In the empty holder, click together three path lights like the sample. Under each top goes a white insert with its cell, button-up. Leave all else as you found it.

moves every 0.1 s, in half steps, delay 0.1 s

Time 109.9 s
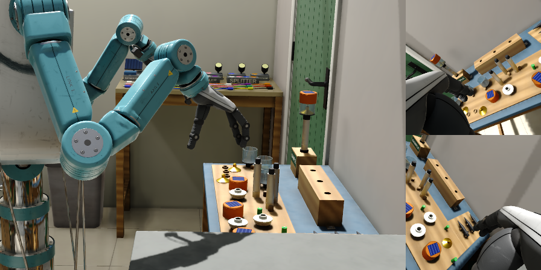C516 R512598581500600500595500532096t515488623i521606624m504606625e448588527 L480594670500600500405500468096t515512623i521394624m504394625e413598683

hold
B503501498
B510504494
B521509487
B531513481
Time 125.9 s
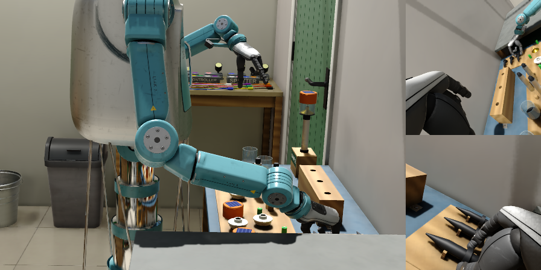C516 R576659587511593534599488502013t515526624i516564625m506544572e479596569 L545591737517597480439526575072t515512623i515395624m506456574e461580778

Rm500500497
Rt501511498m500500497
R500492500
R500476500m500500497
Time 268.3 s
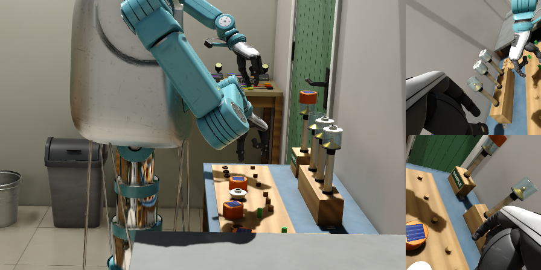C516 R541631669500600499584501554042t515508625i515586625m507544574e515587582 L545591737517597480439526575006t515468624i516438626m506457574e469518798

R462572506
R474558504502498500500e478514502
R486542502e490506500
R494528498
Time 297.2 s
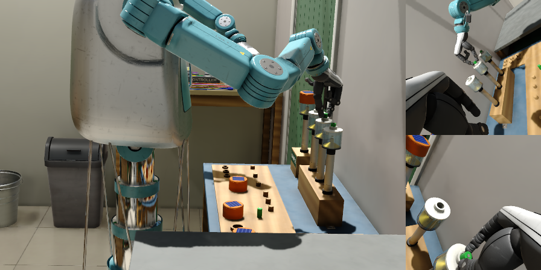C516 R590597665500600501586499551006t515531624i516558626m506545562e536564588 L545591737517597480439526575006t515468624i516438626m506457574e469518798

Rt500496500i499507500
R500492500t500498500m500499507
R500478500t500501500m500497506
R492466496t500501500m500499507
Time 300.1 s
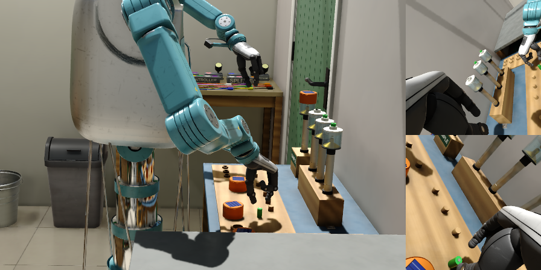C516 R545651636500600500589500546017t515525624i515569626m507544574e498583558 L544591737517597480439526575006t515468624i516438626m506457574e469518798

R500528500i500494500
R500524500t500504500i500494500
R500518500t500504500i500494500
Ri501494500
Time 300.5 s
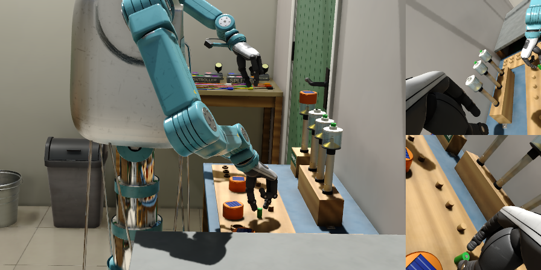C516 R545656636500600500589500547009t515530624i515563626m507544574e498585559 L544591737517597480439526575006t515468624i516438626m506457574e469519798

Rt500504500i501493500
R500500500t500504500i501493500
Rt500501500i500497499
Rt501505498i501494497m500500499
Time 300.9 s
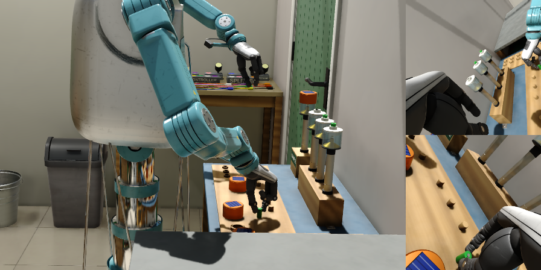C516 R545657636500600500589500546003t515532625i516557627m507544574e497585560 L544591737517597480439526575006t515468624i516438626m506457574e469518798

Rt501509497i502490495m500500497
Rt501509498i501494498
Rt500502500i500498500m500499500
Rt500498501i500501501m500500502
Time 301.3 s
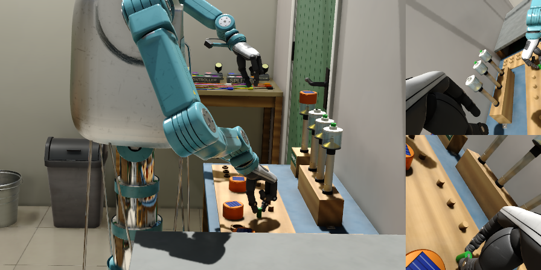C516 R545657636500600500589500546003t515533624i516556626m507544572e497585560 L545591737517597480439526575006t515468624i516438626m506457574e469519798

Rt500497500
Rt500497500i500501500
Rt500497500i499502500
Rt500494500i499506500
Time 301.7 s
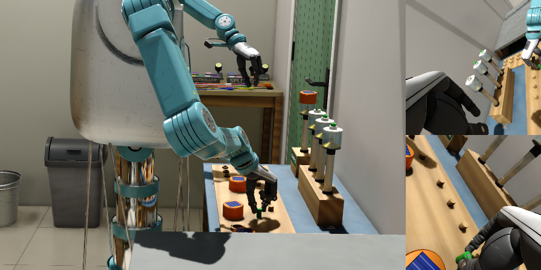C516 R545657636500600500589500546006t515530625i516558627m507544573e497585560 L544591737517597480439526575006t515468624i516438626m506457574e469519798

Rt500490500i499513499m500500501
Rt500493500i499511499
Rt500497500i500507499
Rt500502500
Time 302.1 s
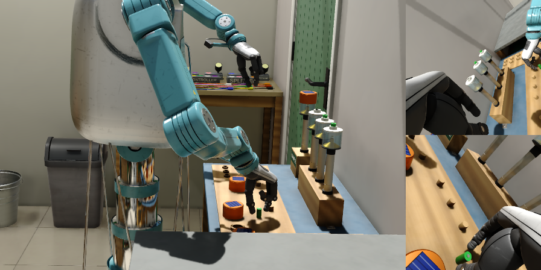C516 R545657636500600500589500546019t515522625i515568626m507544574e497585560 L544591737517597480439526575006t515468624i516438626m506457574e469519798

Rt500503500i500499500
Ri500499500
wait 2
R500486500
R500474500
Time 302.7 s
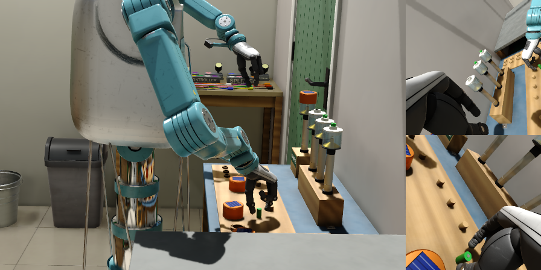C516 R545657636500600500589500546017t515524625i515569626m507544574e497585560 L544591737517597480439526575006t515468624i516438626m506457574e469519798

R500470500
R500474500
R500482500
R500490500
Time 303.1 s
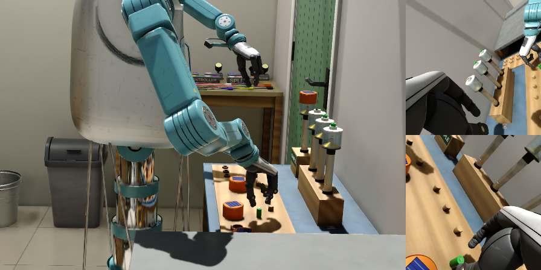C516 R545652636500600500589500546017t515524625i515569626m507544574e498584558 L544591737517597480439526575006t515468624i516438626m506457574e469519798

R500496500
hold
hold
R498508500
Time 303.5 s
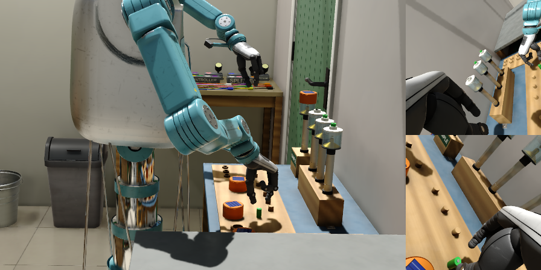C516 R545650636500600500589500546017t515524625i515569626m507544574e498583558 L544591737517597480439526575006t515468624i516438626m506457574e469519798

R496516500
R496524500
R498528500t500504500i500496500
R500526500t500506500i500494500
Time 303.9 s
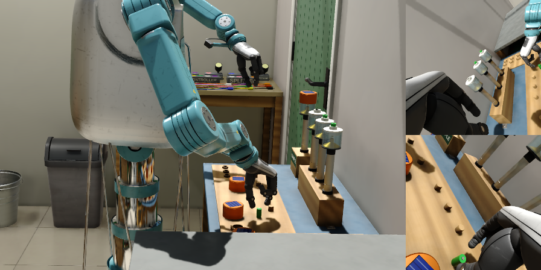C516 R544654636500600500589500546017t515524625i515569626m507544574e497584558 L544591737517597480439526575006t515468624i516438626m506457574e469519798

R500518500t500506500i500494500e504502506
Rt500506500i500493500
R502502500t500506500i501493500
Rt500505500i501493500
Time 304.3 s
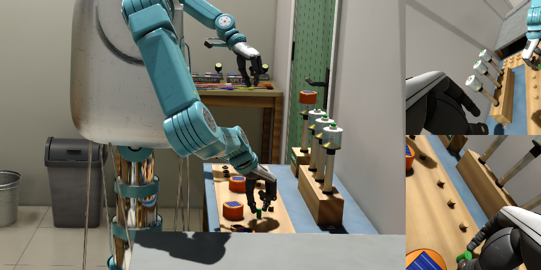C516 R544657636500600500589500546006t515531625i515561626m507544574e497585559 L545591737517597480439526575006t515468624i516438626m506457574e469518798

Rt500506500i501493500
Rt500504499i500496499
Rt500507497i501492497m500500498
Rt501511496i502489495m500500497
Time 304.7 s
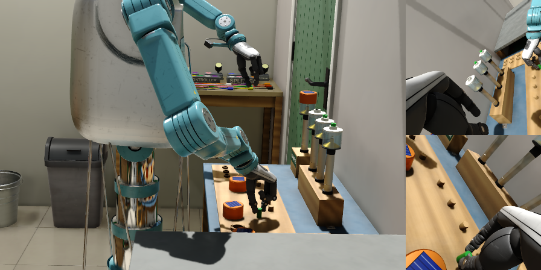C516 R544657636500600500589500546002t515534625i516558627m507544574e497585559 L544591737517597480439526575006t515468624i516438626m506457574e469518798

hold
R500498500t501513496i502488496m500500497
R500484500m500500497
R502468502m500500497
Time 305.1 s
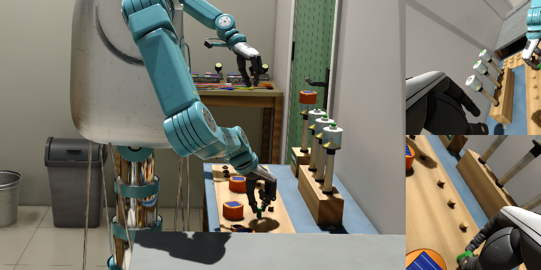C516 R544657636500600500589500546001t515534624i516557626m507544571e497585559 L544591737517597480439526575006t515468624i516438626m506457574e469518798

R510452512
R520440526500498500500t502512497m500500497
R533430542500494500500
R541424555500492500500
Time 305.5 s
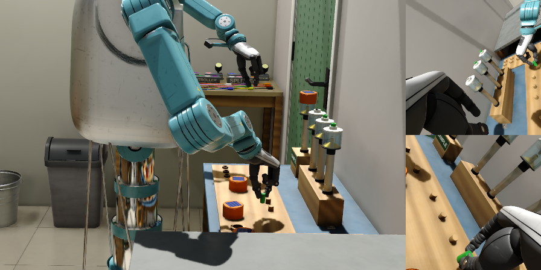C516 R547646639500600500588500547001t515534625i516557626m507544568e500583559 L544591737517597480439526575006t515468624i516438626m506457574e469518798

R545422559500492500500m500500497e566486539
R545420559500492500500
R547420559500492500500
R547420559500492500500m500501498
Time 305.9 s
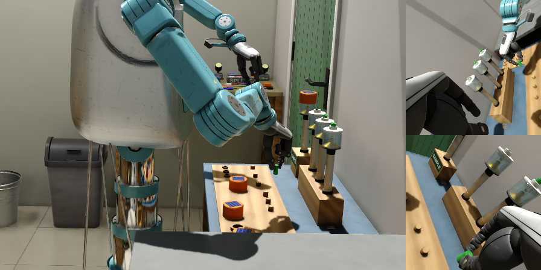C516 R557629652500600500585500553001t515534625i516557626m507544565e513581567 L545591737516597480439526575006t515468624i516438626m506457574e469519798

R547420561502492500500
R549422561502492500500
R551426563500492500500
R551428563500492498500
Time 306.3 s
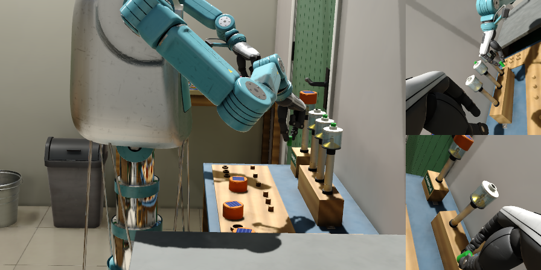C516 R566614663500600501582500557002t515535625i516557626m507545563e526575579 L544591737517597480439526575006t515468624i516438626m506457574e469518798

R553430563502492498500e549452565
R555432565502494500500
R557434565500494500500
R555440563500492498500
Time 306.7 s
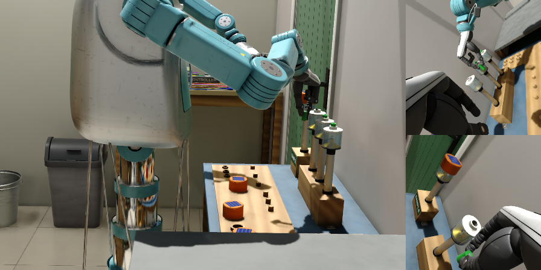C516 R579598678500600501579499562002t515535625i516557626m507545563e536566593 L544591737517597480439526575006t515468624i516438626m506457574e469518798

R549454557502492498500
R539474544502494500500
R524500526
R510518510500498498500
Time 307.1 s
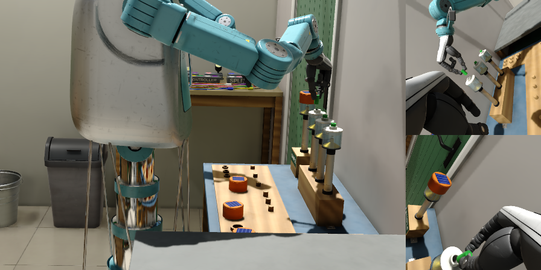C516 R588590689500600501575500566002t515535625i516557626m507545563e541557607 L544591737516597480439526575006t515468624i516438626m506457574e469518798

R502518502
hold
hold
hold
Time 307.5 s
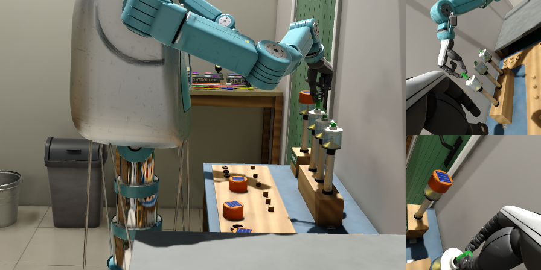C516 R589592690501600501575499566002t515535625i516557626m507545563e541558608 L544591737517597480439526575006t515468624i516438626m506457574e469518798

R500506498
R500510498500500502500
R500512498
R500512500
R500516500
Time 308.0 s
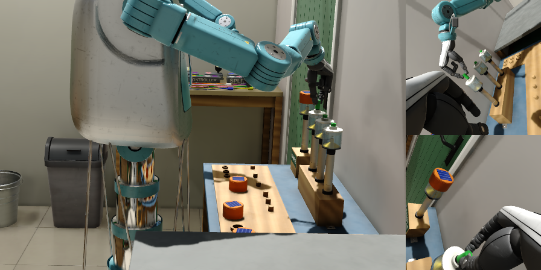C516 R589594690500600501575499566002t515535625i516557626m507545563e540558608 L545591737517597480439526575006t515468624i516438626m506457574e469518798

R500518500
R500512500
hold
hold
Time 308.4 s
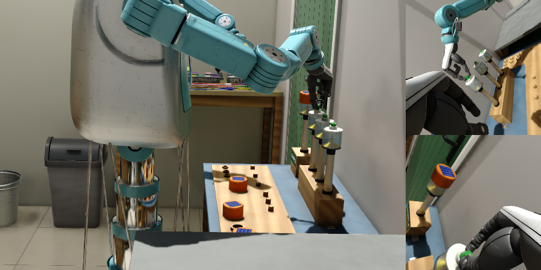C516 R589597690500600501575499566002t515535625i516557626m507545563e540560608 L545591737517597480439526575006t515468624i516438626m506457574e469519798

R500502500t501509497i501491497
R500504500t500503499i500497499
Rt500499500i500501500
Rt500499500i500501500
Rt500498500i500502500
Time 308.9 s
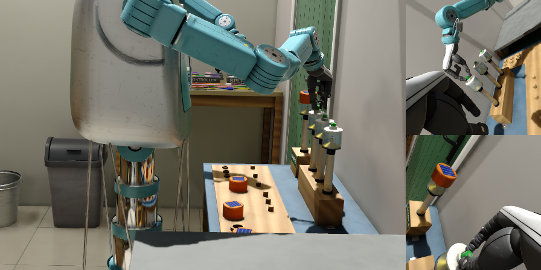C516 R589598690500600501575499566003t515534625i516558626m507545563e539560608 L544591737517597480439526575006t515468624i516438626m506457574e469518798

Rt500498500i500502500
Rt500495500i499506500m500500502
R500494500t500495500i499507500m500501504
R500480500i499505499m500499505
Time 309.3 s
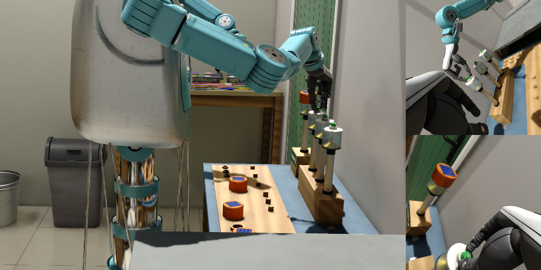C516 R589598690500600501575499566006t515532625i516560626m507545563e539560608 L544591737517597480439526575006t515468624i516438626m506457574e469518798

R496470490i500502499m499498507
R486470470500504500500t500500499
R475478446500508500500t500498500i500503500m499499505
R463492424500510502500t500492500i500508500m500500502
